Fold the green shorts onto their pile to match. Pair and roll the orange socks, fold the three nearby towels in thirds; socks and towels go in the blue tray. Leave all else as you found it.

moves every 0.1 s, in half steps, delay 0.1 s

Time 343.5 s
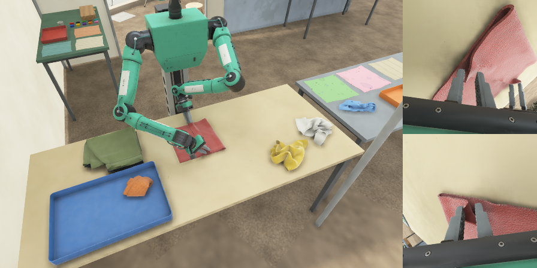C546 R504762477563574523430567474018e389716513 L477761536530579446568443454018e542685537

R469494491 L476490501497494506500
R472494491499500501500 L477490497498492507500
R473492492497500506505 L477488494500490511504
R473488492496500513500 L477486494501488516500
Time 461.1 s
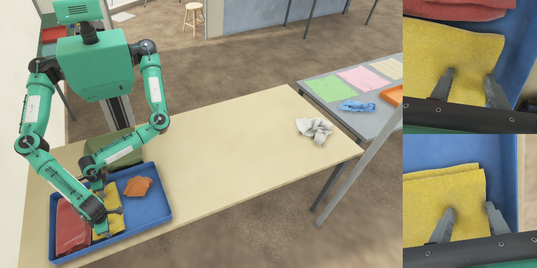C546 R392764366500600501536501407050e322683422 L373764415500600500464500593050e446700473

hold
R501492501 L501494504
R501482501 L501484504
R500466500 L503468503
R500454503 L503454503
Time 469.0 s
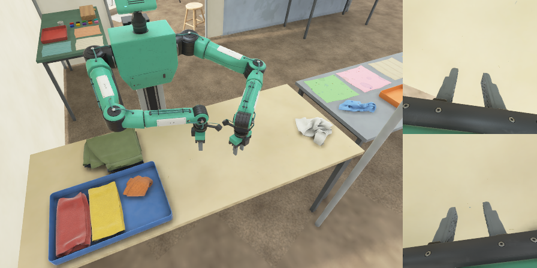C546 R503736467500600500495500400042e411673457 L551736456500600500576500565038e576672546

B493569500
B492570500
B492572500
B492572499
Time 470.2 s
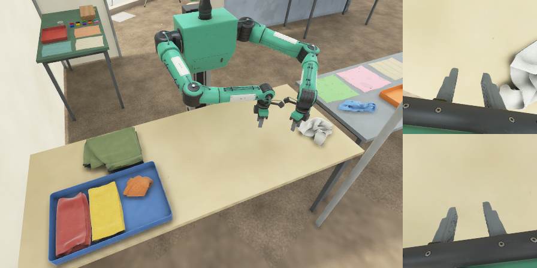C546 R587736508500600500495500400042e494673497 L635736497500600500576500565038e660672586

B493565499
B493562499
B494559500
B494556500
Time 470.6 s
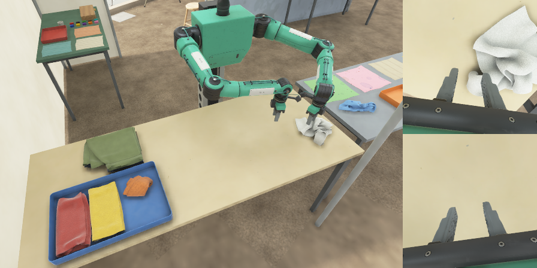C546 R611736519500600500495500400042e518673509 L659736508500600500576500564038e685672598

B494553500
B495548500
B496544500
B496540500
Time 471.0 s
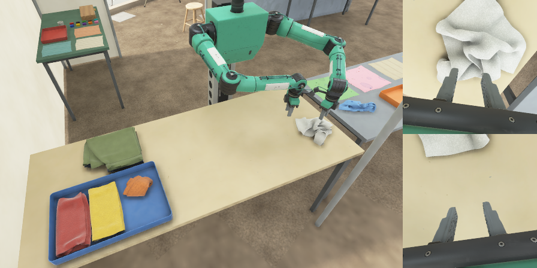C546 R631736528500600500495500400042e538673518 L678736518500600500576500564038e704672607

B496536500
B496532500
B497527500
B498523500
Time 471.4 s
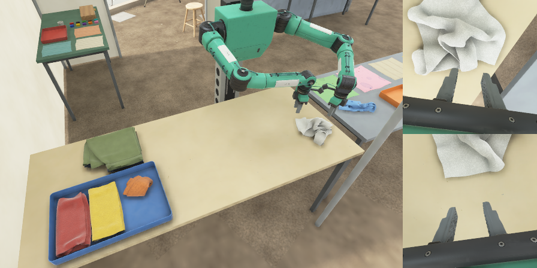C546 R644736535500600500495500400042e551673524 L692736524500600500576500564038e717672613

B498517500
B498513500
B499508500
hold
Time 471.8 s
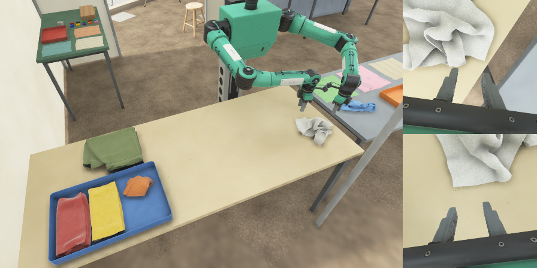C546 R649736537500600500495500400042e556673527 L697736527500600500576500564038e722672616

hold
hold
hold
hold
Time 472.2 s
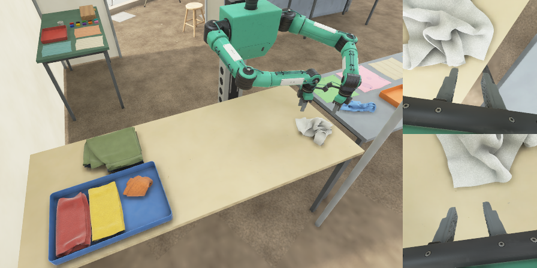C546 R648736537500600500495500400042e556673527 L696736526500600500576500564038e722672616

hold
hold
hold
R501518504500504500500 L499516504500504500500
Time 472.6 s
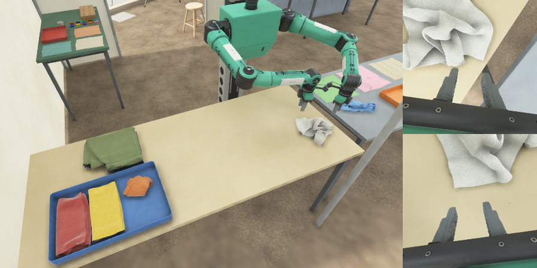C546 R649736537500600500495500400042e556673527 L697736526500600500577500564038e722672616

R506540506500506500500 L501540510500510500500
R511566509500510500500 L504566516500516500500
R514582509500512500500 L505580517500518500500
R510582510499510499500 L503582514500516500500
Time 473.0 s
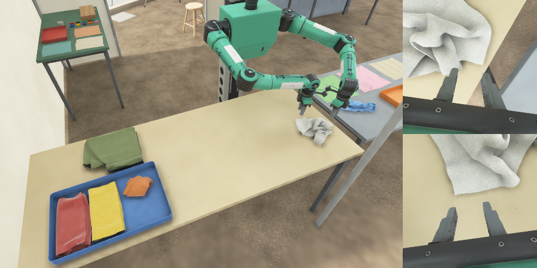C546 R651749539499600500488500401042e559681531 L698749529499600500583500556038e722677617

R506574506499508499500e515536522 L498574510499512499500
R500558503 L497558506
R499544501 L497546503
R497532503 L499532501
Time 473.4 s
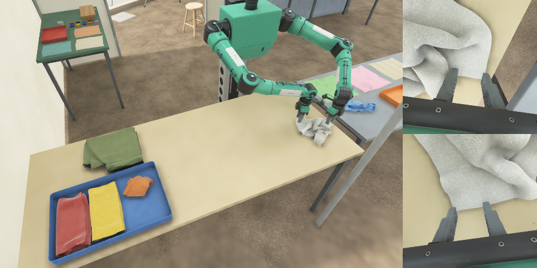C546 R652764539500600500485500401042e561687535 L698764530500600500586500552038e720683617

R497524503 L497524500e492508491
R499518501 L497516500e493504490
R497512500 L499512501
R497506500 L497506503
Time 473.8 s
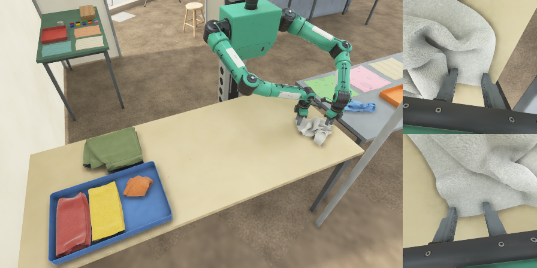C546 R652767539500600500485500401042e562689536 L698767530500600500586500552038e719684616

R497506500500500500490 L496506501500500500494
R497504497500500500490
R496504496500500500493 L494506500501500501490
R497504494 L494506500
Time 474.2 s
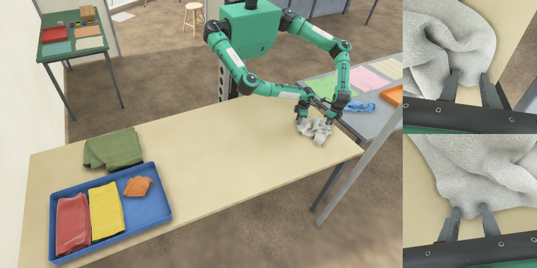C546 R653767539500600500485500401027e562689536 L698767530500600500586500552027e719684616

R497504494501500501492 L494506500500500500490
R496504493 L493506498500500500490
R496504493500500500492 L492506500501500499494
R495504491 L490506498
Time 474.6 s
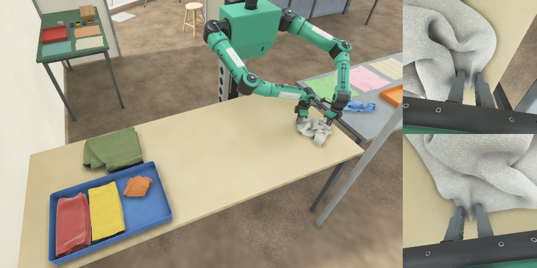C546 R653767538500600500485500401012e562689536 L697767529500600500586500552011e718684615

R496504493500500500494 L490506498500500500495
R496504493500500500494 L492506497500500500495
R496504493 L493506498
R496504493 L492506500
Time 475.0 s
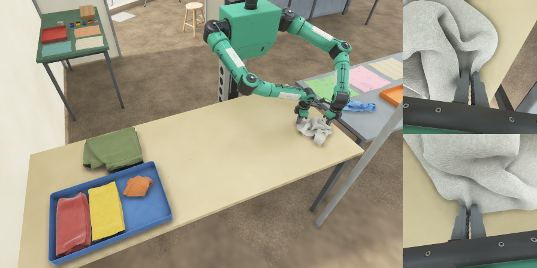C546 R653767537500600500485500401005e562689536 L696767529501600500586500552005e718684615

R496504493 L492506500
R494504494499502501490 L493506498500500503490
hold
L496506501500500500500
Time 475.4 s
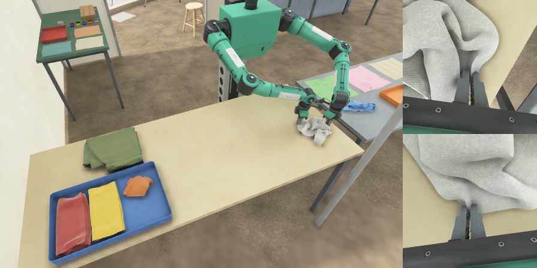C546 R652767536500600500484500401004e562689536 L695767528500600500586500552004e718685614

hold
hold
R494492494500498500500 L494492500500496500500
R492478491500496500500 L493476498500490500500
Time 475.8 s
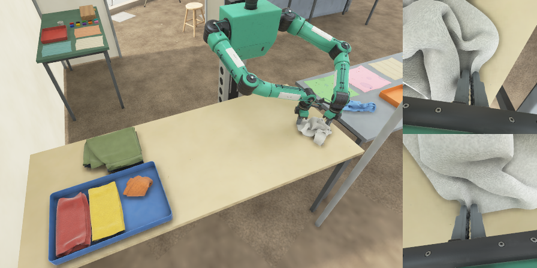C546 R652767536500600500485500401004e561689535 L695767528500600500585500553004e718684614

R487460490500496500500 L493458498500484500500
R486444491500494500500 L492444500500480500500
R485442490500492500500e489466480 L489442500500478500500
R485446484499492499500 L489446500497476500500
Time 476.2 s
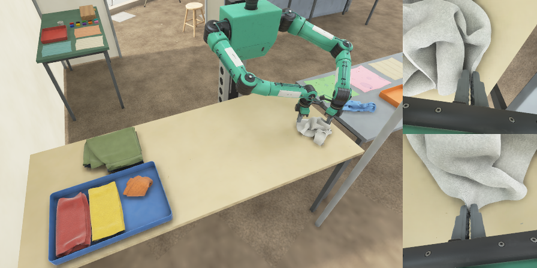C546 R649755533500600499490499401004e558684531 L693755528500600500576500565004e719681615

R481450480499490499500 L490448498497472500500
R476448478497488500500 L490446498497468500500
R474444475497486500500 L486444497496468499500e504480496
R472444471496484499500 L484444498496466499500e504478496
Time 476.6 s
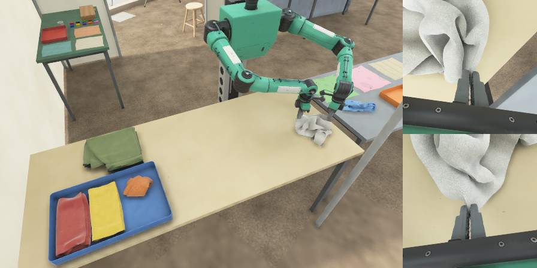C546 R645745529501600498497498400004e552677527 L692745527501600497561502579004e721677616

R469442468496484499500 L484442498496464499500
R467440468496484499500 L484440498494464500500
R467440468494486500500 L483440497494464500500
R467440468493486498500 L483438497494466500500
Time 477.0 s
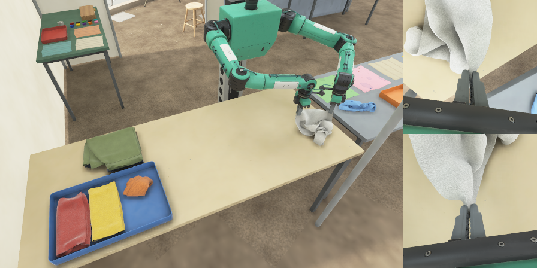C546 R638731521502600494510493401004e544670522 L688731526502600493535506593004e722673617

R468436467493486498500e471458484 L482436493494468500500
R467432465493488498500e468452484 L480432491493470501500
R465428467490488498500e468458487 L476430490493470501500
R465428467489488497500e463458488 L475426488490470501500
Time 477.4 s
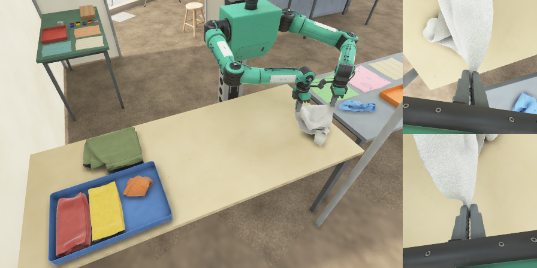C546 R632719514504599489517488402004e536660519 L685719525503599489517510598004e723669615

R467422463487488498500e466456491 L472420485487470501500
R464420463486488497500e461456491 L471420487484472501500
R463420461485490495500 L469420482483474500500
R460420461483490497500 L466422482482474498500
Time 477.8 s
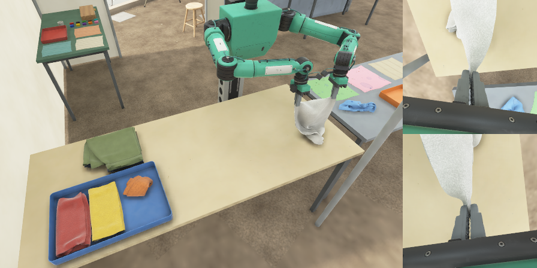C546 R624700505508597478525476406004e527651517 L678700521507597478494523597004e722665612

R461420462483492497500 L465420478483476497500e488466470
R458424462485494495500 L462426481483480497500
R453428462483494494500 L459426478483482497500
R447430462483494494500 L455428477482484498500
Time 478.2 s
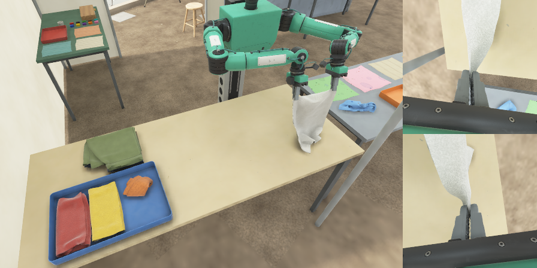C546 R614684497513593467529464411004e516642517 L670684516512594467480535592004e719658606

R441428459482496495500 L447428471480486497500
R434424458482498495500 L438426465479488498500
R433430459482498495500 L438430465480490497500
R437436461482498495500e436478512 L441436468482490498500
